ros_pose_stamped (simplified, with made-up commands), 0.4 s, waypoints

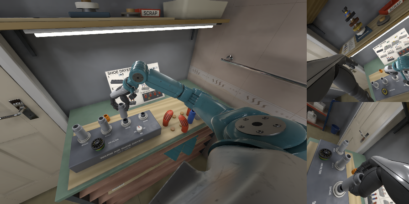R 507 -190 205, 0 1 -100, 82 58 1, 31, tips 15 23 124, 21 68 125, 4 68 126. L 402 -79 616, 0 0 -100, -100 0 0, 96, tips 15 12 123, 21 -106 124, 4 -106 125. Base. Camera 118 -57 563, 57 -51 -64, -67 -74 0
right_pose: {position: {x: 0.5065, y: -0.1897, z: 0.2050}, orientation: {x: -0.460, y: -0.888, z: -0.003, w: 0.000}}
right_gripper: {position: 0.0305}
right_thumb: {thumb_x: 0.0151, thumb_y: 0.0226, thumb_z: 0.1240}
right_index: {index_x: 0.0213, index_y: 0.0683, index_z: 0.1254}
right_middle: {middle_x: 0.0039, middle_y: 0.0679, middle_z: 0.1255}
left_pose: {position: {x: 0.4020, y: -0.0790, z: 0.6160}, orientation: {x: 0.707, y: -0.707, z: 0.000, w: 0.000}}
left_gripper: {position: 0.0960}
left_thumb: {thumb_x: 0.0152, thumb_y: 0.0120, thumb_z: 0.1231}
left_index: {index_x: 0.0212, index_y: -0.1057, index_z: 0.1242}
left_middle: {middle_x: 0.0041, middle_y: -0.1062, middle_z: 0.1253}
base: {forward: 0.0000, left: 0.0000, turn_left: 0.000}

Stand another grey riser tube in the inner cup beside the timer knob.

right_pose: {position: {x: 0.5055, y: -0.1902, z: 0.1781}, orientation: {x: -0.459, y: -0.888, z: 0.000, w: 0.001}}
right_gripper: {position: 0.0149}
right_thumb: {thumb_x: 0.0175, thumb_y: 0.0526, thumb_z: 0.1141}
right_index: {index_x: 0.0203, index_y: 0.0483, index_z: 0.1194}
right_middle: {middle_x: 0.0049, middle_y: 0.0569, middle_z: 0.1215}
left_pose: {position: {x: 0.4018, y: -0.0789, z: 0.6165}, orientation: {x: 0.707, y: -0.707, z: 0.000, w: 0.000}}
